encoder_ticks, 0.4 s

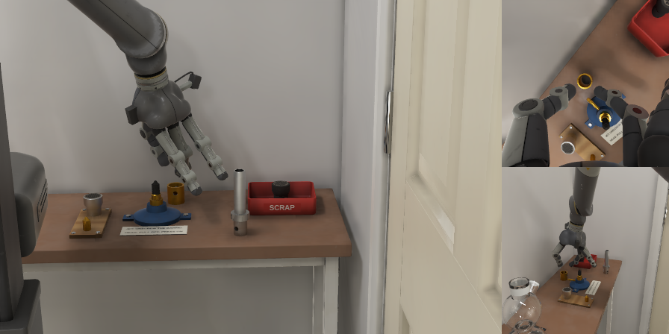R joints -12 47 -53 113 63 41 52, 571 -289 90, 28 -16 -95, -83 -53 -16, 30, tips 0 -28 176, 30 124 158, 0 25 178, -30 124 157. Torso joints 746. Camera -972 -257 570, 95 -11 -31, -12 -99 -1
1909,2584,1448,3329,2759,2514,2638,30,0,-28,176,30,124,158,0,25,178,-30,124,157,746

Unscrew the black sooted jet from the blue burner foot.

1808,2625,1299,3355,2708,2667,3134,13,0,-22,175,30,124,158,0,18,176,-30,124,157,746
